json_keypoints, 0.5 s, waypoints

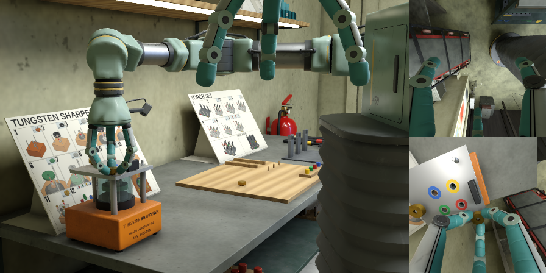R 624 -115 178, 0 0 -100, -20 98 0, 19, tips 0 -18 146, 18 5 146, -10 12 145. L 346 359 386, 0 0 -100, 0 -100 0, 142, tips 0 82 147, 71 -41 147, -71 -41 147. Base. Camera 411 849 397, 2 -99 -16, -100 -2 0
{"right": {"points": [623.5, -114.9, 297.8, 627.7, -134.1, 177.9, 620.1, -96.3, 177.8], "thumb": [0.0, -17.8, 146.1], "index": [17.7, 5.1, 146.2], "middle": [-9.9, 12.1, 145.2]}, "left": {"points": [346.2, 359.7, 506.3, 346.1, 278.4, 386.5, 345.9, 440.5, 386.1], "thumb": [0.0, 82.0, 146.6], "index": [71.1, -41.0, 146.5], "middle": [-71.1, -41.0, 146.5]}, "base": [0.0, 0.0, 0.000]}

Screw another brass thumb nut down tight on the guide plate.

{"right": {"points": [625.7, -117.3, 298.6, 622.4, -128.0, 178.6, 629.2, -105.6, 178.7], "thumb": [0.0, -1.9, 138.1], "index": [-8.5, 1.4, 132.7], "middle": [0.0, -7.2, 135.0]}, "left": {"points": [345.7, 359.3, 506.4, 345.7, 278.1, 386.6, 345.6, 440.2, 386.3]}, "base": [0.1, 0.0, 0.000]}
